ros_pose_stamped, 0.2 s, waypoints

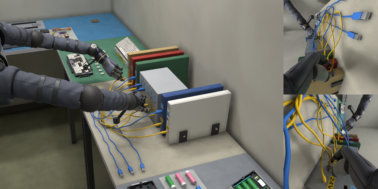R 695 -39 65, 76 6 -64, -8 100 0, 0, tips 16 38 124, 16 57 127, 6 45 63, -10 43 56, -22 42 51. L 684 305 63, 75 -8 -65, 11 99 1, 0, tips 13 -39 124, 16 -60 125, 7 -44 66, -10 -42 59, -21 -40 53. Base. Camera 167 -1375 983, 31 81 -50, 94 -35 1
right_pose: {position: {x: 0.6954, y: -0.0392, z: 0.0652}, orientation: {x: -0.036, y: 0.906, z: 0.018, w: 0.422}}
right_gripper: {position: 0.0000}
right_thumb: {thumb_x: 0.0160, thumb_y: 0.0382, thumb_z: 0.1239}
right_index: {index_x: 0.0156, index_y: 0.0572, index_z: 0.1269}
right_middle: {middle_x: 0.0063, middle_y: 0.0451, middle_z: 0.0626}
right_ring: {ring_x: -0.0104, ring_y: 0.0426, ring_z: 0.0560}
right_little: {little_x: -0.0223, little_y: 0.0420, little_z: 0.0508}
left_pose: {position: {x: 0.6837, y: 0.3053, z: 0.0632}, orientation: {x: 0.052, y: 0.908, z: -0.021, w: 0.416}}
left_gripper: {position: 0.0000}
left_thumb: {thumb_x: 0.0134, thumb_y: -0.0386, thumb_z: 0.1245}
left_index: {index_x: 0.0157, index_y: -0.0603, index_z: 0.1255}
left_middle: {middle_x: 0.0069, middle_y: -0.0439, middle_z: 0.0662}
left_ring: {ring_x: -0.0099, ring_y: -0.0418, ring_z: 0.0591}
left_little: {little_x: -0.0212, little_y: -0.0405, little_z: 0.0534}
base: {forward: 0.0000, left: 0.0000, turn_left: 0.000}

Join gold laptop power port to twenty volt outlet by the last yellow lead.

right_pose: {position: {x: 0.6983, y: -0.0406, z: 0.0651}, orientation: {x: -0.035, y: 0.905, z: 0.017, w: 0.424}}
right_thumb: {thumb_x: 0.0172, thumb_y: 0.0570, thumb_z: 0.1163}
right_index: {index_x: 0.0197, index_y: 0.0348, index_z: 0.1180}
right_middle: {middle_x: 0.0063, middle_y: 0.0452, middle_z: 0.0625}
right_ring: {ring_x: -0.0107, ring_y: 0.0428, ring_z: 0.0568}
right_little: {little_x: -0.0216, little_y: 0.0421, little_z: 0.0515}
left_pose: {position: {x: 0.6865, y: 0.3041, z: 0.0628}, orientation: {x: 0.038, y: 0.912, z: -0.018, w: 0.408}}
left_gripper: {position: 0.0002}
left_thumb: {thumb_x: 0.0144, thumb_y: -0.0466, thumb_z: 0.1215}
left_index: {index_x: 0.0167, index_y: -0.0513, index_z: 0.1225}
left_middle: {middle_x: 0.0068, middle_y: -0.0439, middle_z: 0.0667}
left_ring: {ring_x: -0.0099, ring_y: -0.0418, ring_z: 0.0581}
left_little: {little_x: -0.0213, little_y: -0.0406, little_z: 0.0541}
